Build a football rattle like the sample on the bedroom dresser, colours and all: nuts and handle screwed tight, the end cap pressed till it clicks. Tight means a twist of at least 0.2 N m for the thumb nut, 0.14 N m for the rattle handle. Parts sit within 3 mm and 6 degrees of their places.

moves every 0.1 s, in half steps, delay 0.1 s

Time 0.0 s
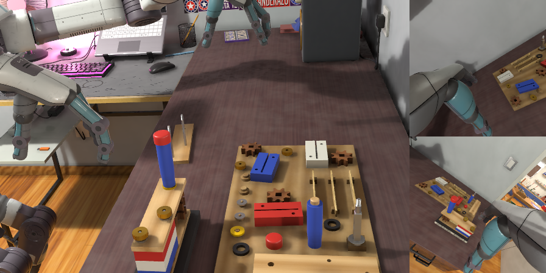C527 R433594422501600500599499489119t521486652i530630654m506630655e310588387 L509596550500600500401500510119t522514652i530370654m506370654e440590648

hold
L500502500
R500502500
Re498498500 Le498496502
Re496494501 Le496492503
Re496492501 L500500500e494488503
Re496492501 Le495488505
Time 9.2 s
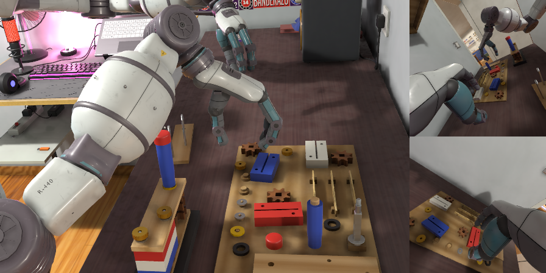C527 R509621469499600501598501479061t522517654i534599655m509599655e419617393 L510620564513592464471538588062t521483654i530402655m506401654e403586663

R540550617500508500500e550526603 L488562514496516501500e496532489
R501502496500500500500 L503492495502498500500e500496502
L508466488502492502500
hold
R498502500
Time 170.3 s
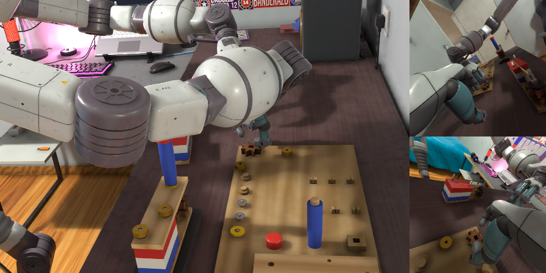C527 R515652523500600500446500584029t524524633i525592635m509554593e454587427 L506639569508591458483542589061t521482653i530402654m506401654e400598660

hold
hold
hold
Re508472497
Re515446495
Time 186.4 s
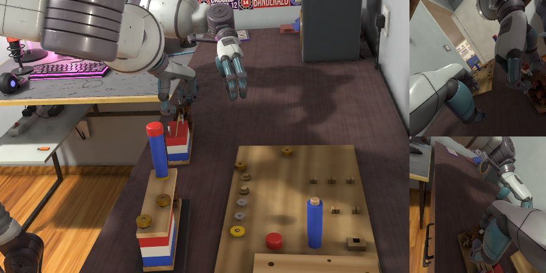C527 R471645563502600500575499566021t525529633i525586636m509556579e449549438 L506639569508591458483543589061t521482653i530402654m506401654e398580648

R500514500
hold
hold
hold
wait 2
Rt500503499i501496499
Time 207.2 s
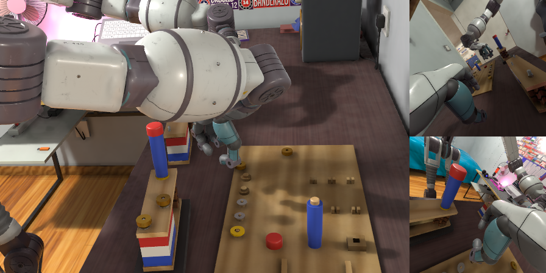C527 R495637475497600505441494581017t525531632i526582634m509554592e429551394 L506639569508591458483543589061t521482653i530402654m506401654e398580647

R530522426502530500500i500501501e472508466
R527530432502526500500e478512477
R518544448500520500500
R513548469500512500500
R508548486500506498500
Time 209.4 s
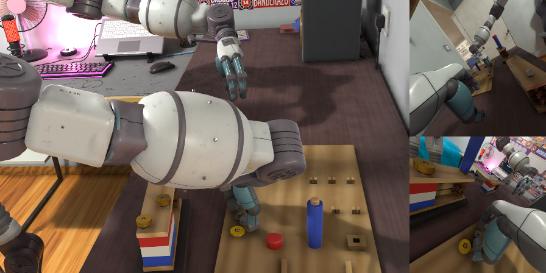C527 R504659455498600506465494593018t524532633i526584635m509554593e425561393 L506639569508591458483542589061t521482653i530402654m506401654e398580648

hold
Rt500504500i500496500
Rt500505500i501495500
Ri501495500
Ri501495500
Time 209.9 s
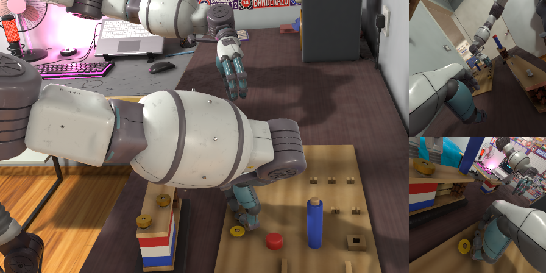C527 R504659455498600506465494593012t524535634i526581635m509554593e425561393 L506639569508591458483543589061t521482653i530402654m506401654e398580648

Ri500495500
Rt499502500i500495500
Rt499502500i500495500
Rt500503500i501495500
Rt500504500i500495500
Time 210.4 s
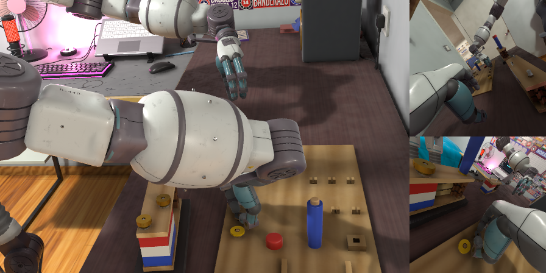C527 R504659455498600506465494593006t524538634i527574635m509554593e425561393 L506639569508591458483542589061t521482653i530402654m506401654e398580648

Rt500501499i500499499
Rt501503498i501498498m500500497
Rm500499496
Rt501504498i501495498
Rt500504499m500500496
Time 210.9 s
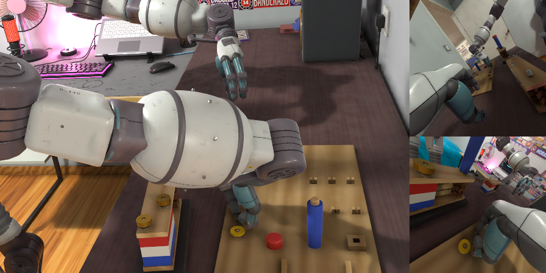C527 R504659455498600506465494593005t524539633i527573635m509554590e425561393 L506639569508591458483542589061t521482653i530402654m506401654e398580648

Rm500500496
Rm500500496
Rm500500496
R500500500
R500492500
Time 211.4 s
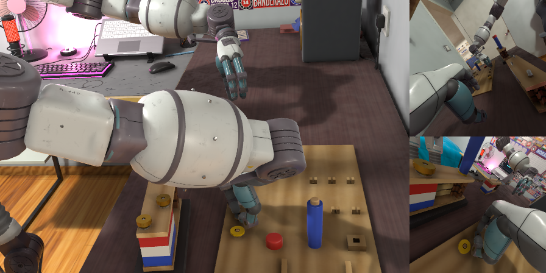C527 R504659455498600506465494593004t524539633i527573636m509554584e425561393 L506639569508591458483543589061t521482653i530402654m506401654e398580648

R500478500
R502454500
R499434504500506500500m500501499
R485418529500526500500e475452447
R469414556500546500500e458444430
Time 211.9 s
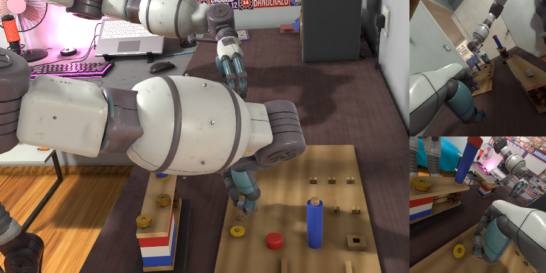C527 R504649456498600506468494594005t524539633i527573636m509554583e424558389 L506639569508590458483543589061t521482653i530402654m506401654e398580648

R456432574500560500500e451448429
R453452579502566500500e455456441
R454470577504564499500e466460457
R466476565504552499500e481458473
R474482551504540499500e498452486
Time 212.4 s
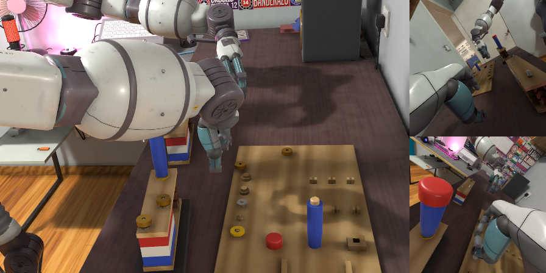C527 R494635474501600505518495598005t524539633i527572636m509555582e415545375 L506639569508590458483543589061t521482653i530402654m506401654e398581647

R476488541502536500500e505450495
R476486539502534500500
R476480541502532500500e506464501
R473486543502532500500m500501498e502490502
R473488543500534500500e495520497
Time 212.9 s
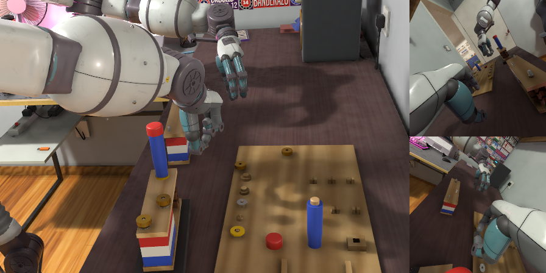C527 R488632484503600506546494588004t524539633i527572636m509555582e416533373 L506639569508591458483543589061t521482653i530402654m506401654e398580647

R477482544500534498500e487544496
R479486542500534500500m500500498e487562498
R479488542500534500500e490564504
R474484549500542498500e503558516
R465478567500554498500
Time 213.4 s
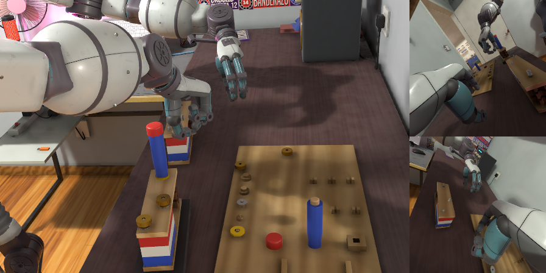C527 R482628495504600505570494571005t524539633i527572636m509556579e414543374 L506639568508591458483542589061t521482653i530402654m506401654e398581648

R457474580500564498500
R453474591498572498500
R452476598498578498500e578570623
R453498593498574498500e576572639
R460532576496560499500e555574631
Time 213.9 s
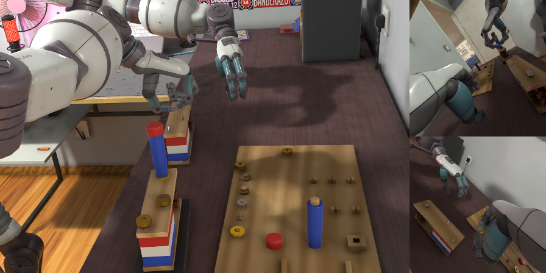C527 R471622515506600503598493520005t524539633i527572636m509556579e424559390 L506639568508591458483542589061t521482653i530402654m506401654e398580648

R470560550496540499500e527568597
R484566523496520499500e507550556
R493552505e498530525
R498528500
hold
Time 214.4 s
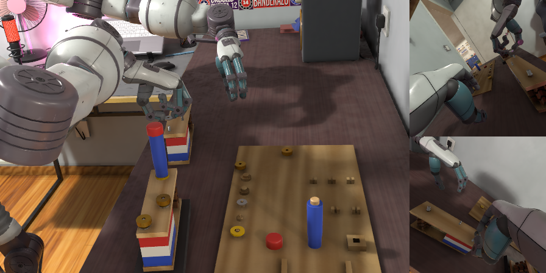C527 R466634524508600500600492495005t524539633i527572636m509556579e430574409 L506639568508591458483542589061t521482653i530402654m506401654e398581648

hold
hold
hold
hold
hold
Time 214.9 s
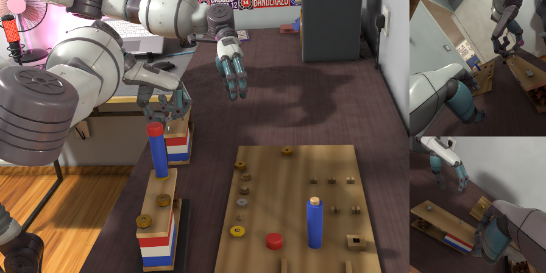C527 R466634524508600499600492496005t524539633i527572636m509556579e430574410 L506639569508591458483543589061t521482653i530402654m506401654e398580648

hold
hold
R499506496496500499500
R497510492493500497500
R497516494
R500516498
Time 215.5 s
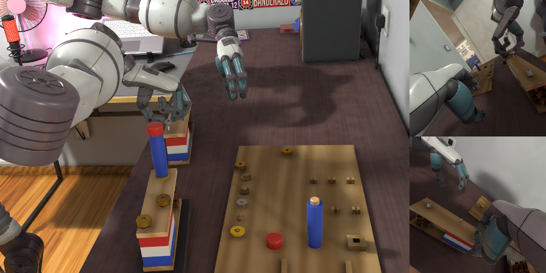C527 R466635523509600497600491496005t524539633i527572636m509556579e430574410 L506639569508591458483542589061t521482653i530402654m506401654e398580648

R502514500
R500510500
R500506500
hold
hold
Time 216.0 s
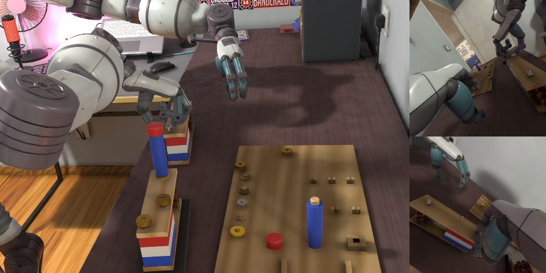C527 R466638523509600497600491496005t524539633i527572636m509556579e429576411 L506639569508591458483542589061t521482653i530402654m506401654e398580648

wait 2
R500508500
R500514500
R500516498
R500512500
hold
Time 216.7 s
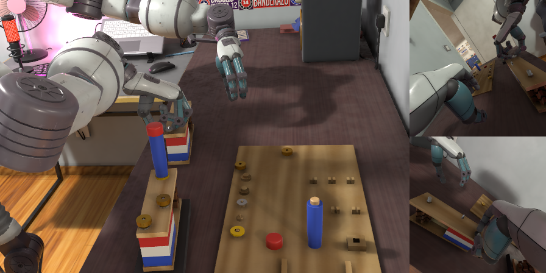C527 R466641523509600496600491496005t524539633i527572636m509556579e429577411 L506639569508591458483542589061t521482653i530402654m506401654e398580648

hold
R500500500
Re504494499
hold
hold
hold
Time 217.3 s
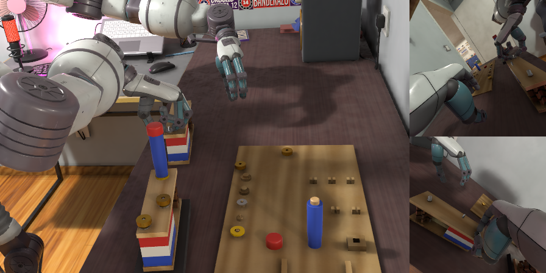C527 R466641523509600497600491496005t524539633i527572636m509556579e429577411 L506639569508591458483542589061t521482653i530402654m506401654e398580648

Rt500501500i500499500
Rt500499500i500501500
hold
Rt500498500i500502500
R500494498t500498500
R503470495500496500500t500496500i499503500
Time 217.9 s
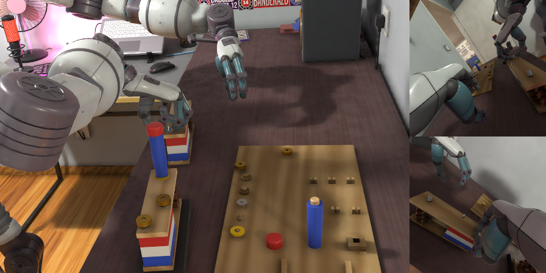C527 R466641523509600497600491496006t524538634i527573636m509556579e429577411 L506639569508591458483542589061t521482653i530402654m506401654e398580648

R510446486500486500500t500494500i499508499m500499504
R529450458502460502500t500492500i498511499m500500507
R547472429501432504500t500496500m500500507e445434369
R558490411503418504500t500499500m500500508
R557496415505420503500t500502500m500500506
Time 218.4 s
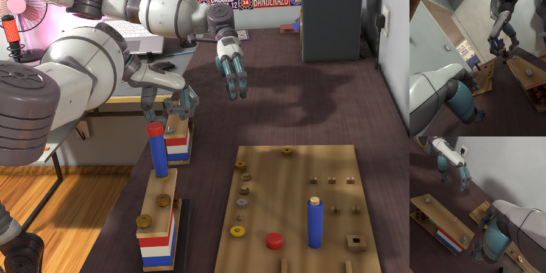C527 R471633516509600498597492521019t524530633i526584635m509555585e426567397 L506639569508590458483543589061t521482653i530402654m506401654e398580648

R554502422505424503500m500499506
R546502435504434501500
R538500449504450501500
R529500458505460503500e501436484
R528502463503464504500e511436494
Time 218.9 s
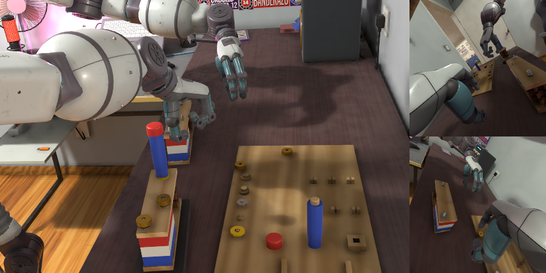C527 R483632499507600503569493572018t524532633i525585635m509554592e416549377 L506639569508591458483543589061t521482653i530402654m506401654e398580647

R528502461502466502500e514440500
R526504463500466502500
R528502463500466502500
R530500464500464502500e496516501
R528502463500462502500e488550500
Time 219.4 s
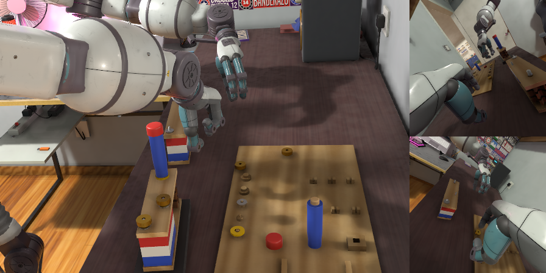C527 R489633490505600505544493590018t524532633i525585635m509554593e419536377 L506639569508591458483543589061t521482653i530402654m506401654e398580648

R528504461500462502500e488564502
R528502461500462502500e493562509
R528504463500462502500e501558516
R537510453498450500500e512566534
R548528437498434500500e532564559
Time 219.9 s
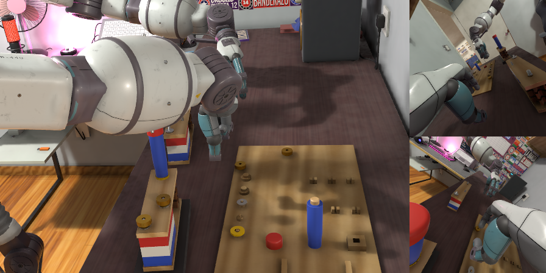C527 R496633480501600507512493599017t524532633i525585635m509554593e417550378 L506639568508591458483542589061t521482653i530402654m506401654e398580647

R547550433498432502500
R540568449498448502500
R524578472496468501500
R508574488
R502552498496496499500
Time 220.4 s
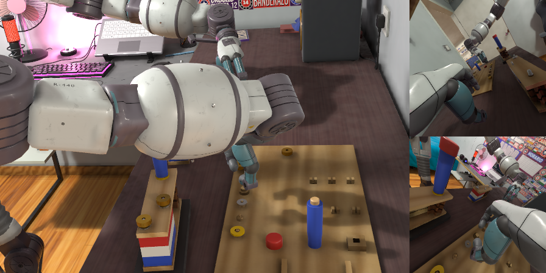C527 R506646467498600508467492594017t524532633i525585635m509554593e425563393 L506640569508591458483542589061t521482653i530402654m506401654e398580648

R500528498
hold
R502502500498500500500
hold
hold
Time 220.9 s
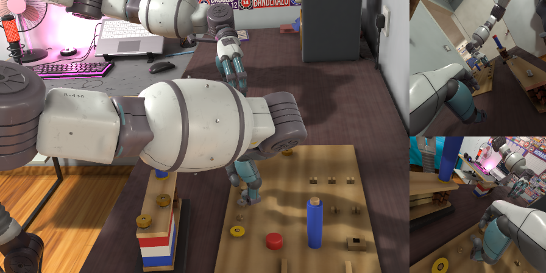C527 R506652467498600506465494594017t524532633i525585635m509554593e425567396 L506639569508591458483542589061t521482653i530402654m506401654e398580647

hold
hold
R500516500e503502504
R500534500e502510510
R500538500502498500500e502514512
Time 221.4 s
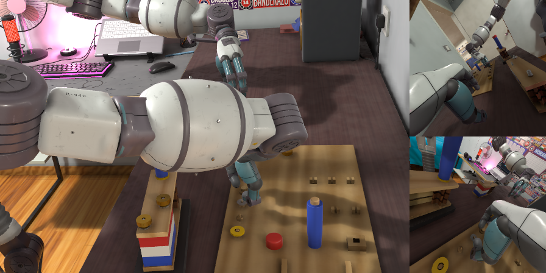C527 R506654467497600506466494594017t524532633i525585635m509554593e426567397 L506639569508591458483543589061t521482653i530402654m506401654e398580648

R500528500e499512508
R500512500500500498500e499504504
R498506500
hold
hold
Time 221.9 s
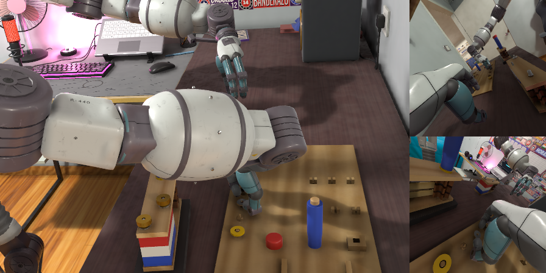C527 R506659467498600506465494594017t524532633i525585635m509554593e426569399 L506639569508590458483543589061t521482653i530402654m506401654e398580647

hold
hold
hold
R500500500
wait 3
Rt500501500i500499501
Rt500504500i500496501
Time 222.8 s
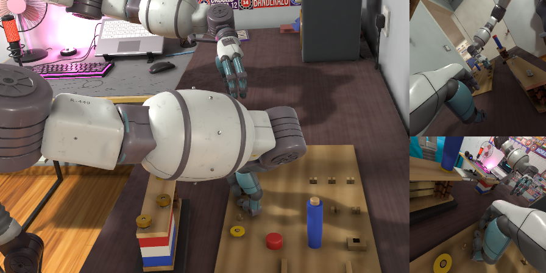C527 R506659467498600506465494593017t524532633i525585635m509554593e426569399 L506639569508591458483542589061t521482653i530402654m506401654e398580647

Ri500495500
Rt500504500i501495500
Ri501494500
Ri501495500
Rt500502500i501495500
